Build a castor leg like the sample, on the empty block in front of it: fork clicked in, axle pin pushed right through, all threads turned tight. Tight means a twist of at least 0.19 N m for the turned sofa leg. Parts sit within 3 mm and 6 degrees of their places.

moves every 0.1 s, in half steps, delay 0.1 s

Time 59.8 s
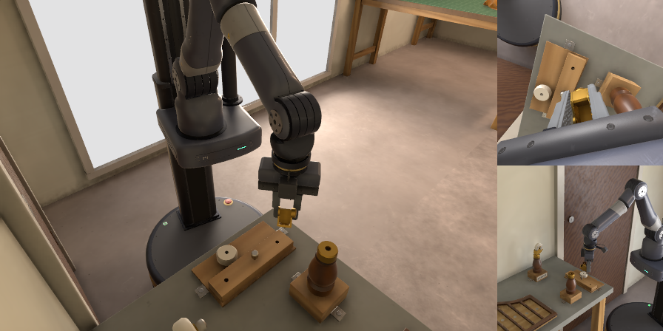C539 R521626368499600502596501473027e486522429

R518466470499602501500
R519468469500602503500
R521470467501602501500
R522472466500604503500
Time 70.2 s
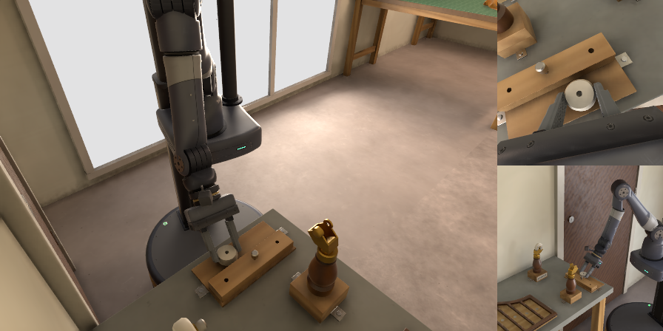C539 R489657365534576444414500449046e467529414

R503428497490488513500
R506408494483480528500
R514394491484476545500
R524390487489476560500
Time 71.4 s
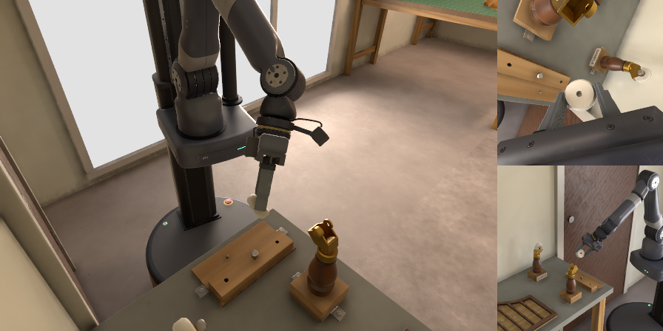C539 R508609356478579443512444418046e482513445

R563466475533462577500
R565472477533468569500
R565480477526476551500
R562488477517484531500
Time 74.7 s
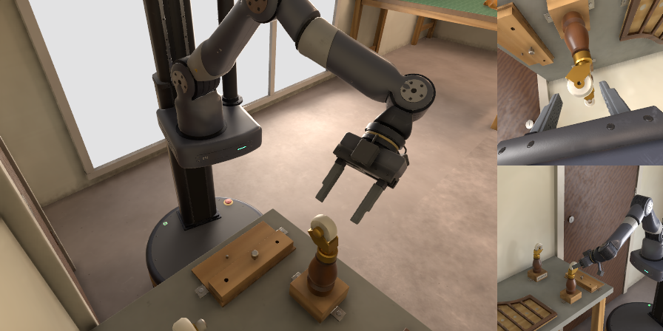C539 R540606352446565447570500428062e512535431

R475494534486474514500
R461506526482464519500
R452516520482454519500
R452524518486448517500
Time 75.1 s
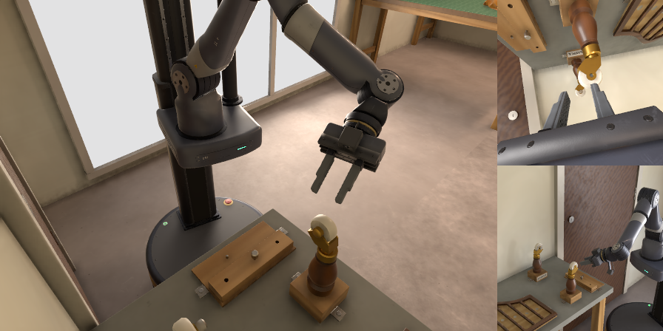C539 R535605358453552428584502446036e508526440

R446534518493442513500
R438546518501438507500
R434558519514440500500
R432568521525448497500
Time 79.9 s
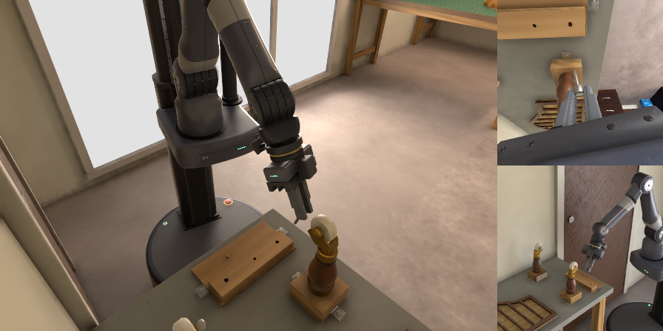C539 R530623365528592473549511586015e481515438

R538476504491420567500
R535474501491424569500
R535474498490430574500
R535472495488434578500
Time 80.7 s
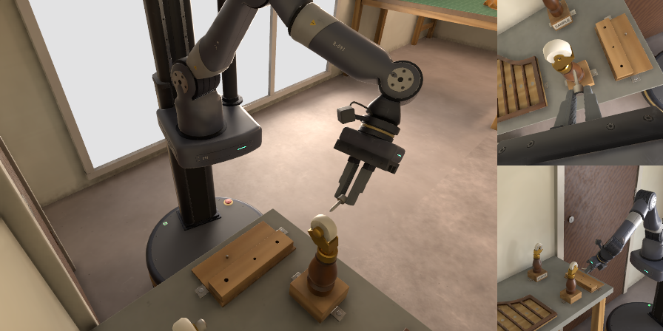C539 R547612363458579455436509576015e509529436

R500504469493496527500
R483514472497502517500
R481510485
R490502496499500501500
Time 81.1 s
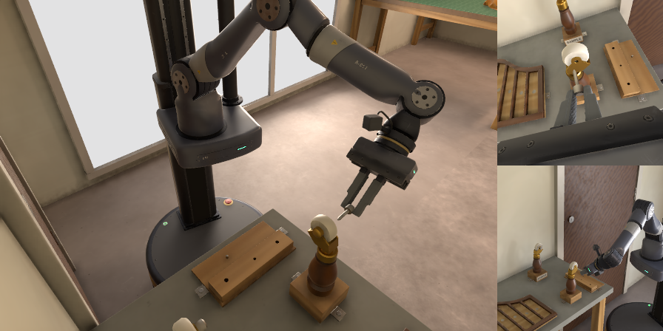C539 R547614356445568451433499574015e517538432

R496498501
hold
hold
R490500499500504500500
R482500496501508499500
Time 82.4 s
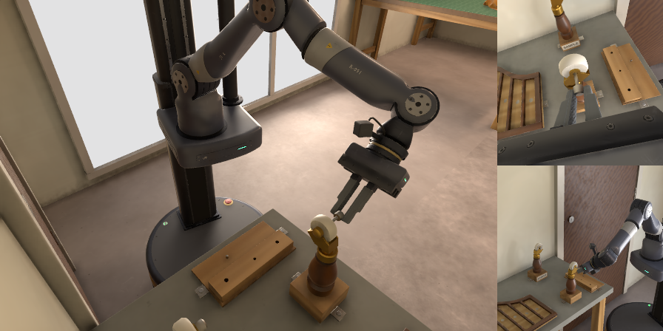C539 R542614353444568453436499577015e515539430

R476500482
R474500481
R474500481
R477500483
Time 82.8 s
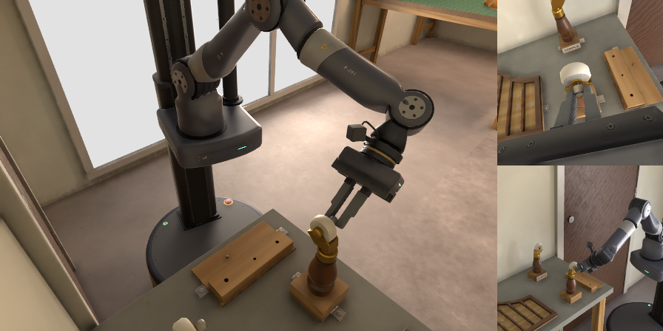C539 R538614350444568454436499577015e513538428

R480500486
hold
hold
R486500492
R490500496
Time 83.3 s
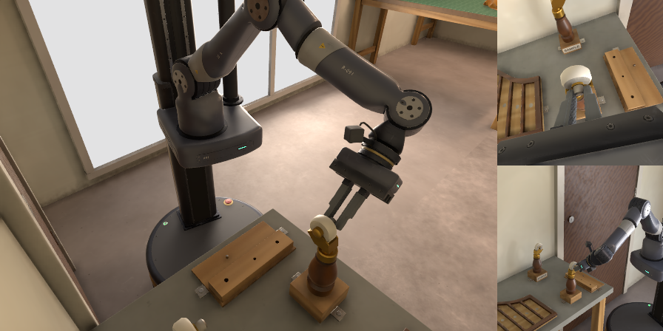C539 R538614350444569454435499576015e513538428

R493500499
R496500499499500501522
hold
hold
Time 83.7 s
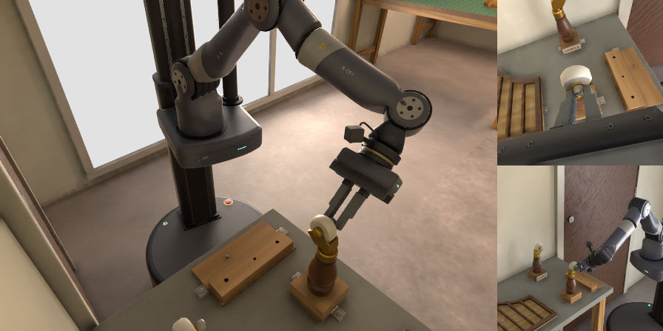C539 R538614350444569453435499576019e513538428

hold
R501496504
R509484511
R520470520
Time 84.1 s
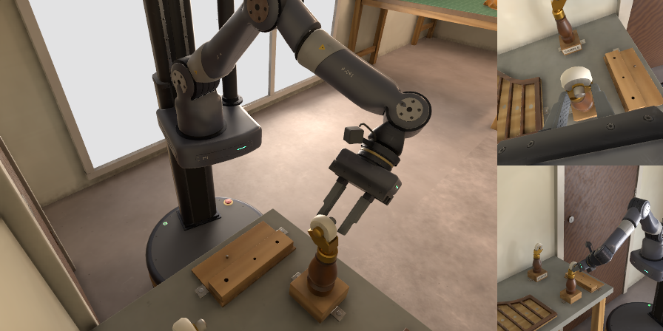C539 R538614350444568453435499576037e513538428

R529450528
R537434534
R541424538
R537424536
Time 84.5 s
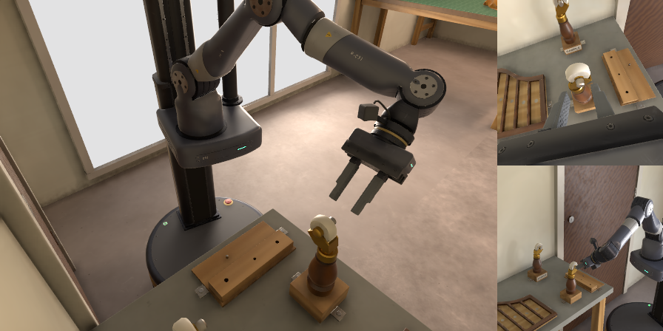C539 R544604355444568453435499576037e514536432

R529438528
R519460518
R507480510
R500492503
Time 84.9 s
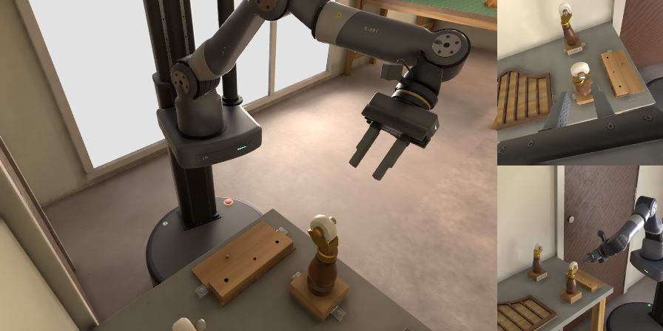C539 R551592361444568453435499576037e516535436

hold
hold
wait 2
R494500500
R493500501
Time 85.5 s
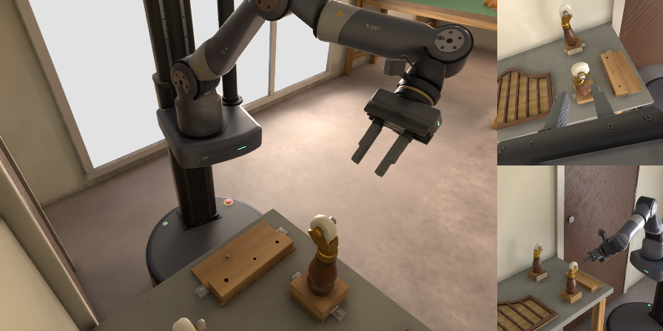C539 R552591361444568453435499576037e516535436

hold
hold
hold
hold
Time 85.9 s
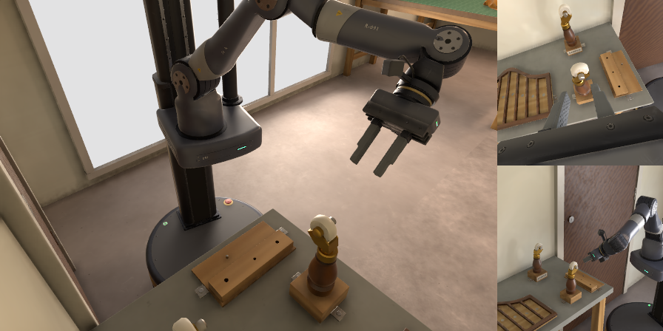C539 R551591361444568453435499576037e516534436

hold
hold
hold
hold
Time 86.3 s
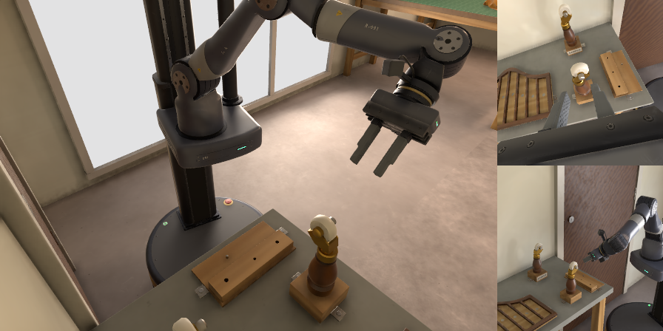C539 R551591361444568453435499576037e516534436

hold
hold
hold
hold
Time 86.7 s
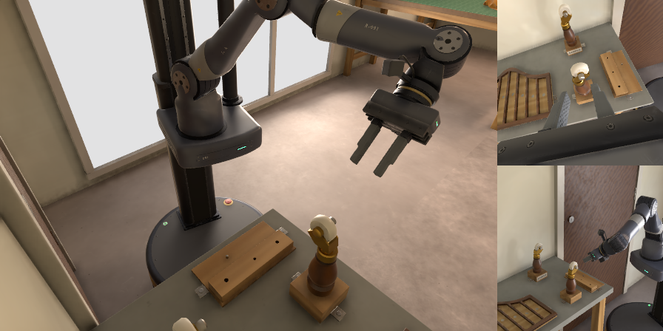C539 R551591361444568453435499576037e516534436

done
